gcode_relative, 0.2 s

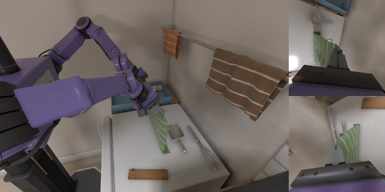R 581 -131 265, 63 1 -78, -78 -1 -63, 3. L 582 65 265, 63 0 -78, 78 0 63, 6. Base. Camera 430 -536 644, 16 81 -57, 98 -22 -2

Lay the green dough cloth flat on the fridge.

T1 G91 G1 X-16.3 Y-0.3 Z-15.0 A-0.3 B1.8 C0.0 S2.6
T2 G91 G1 X-17.1 Y0.0 Z-13.7 A0.2 B2.2 C0.0 S4.5
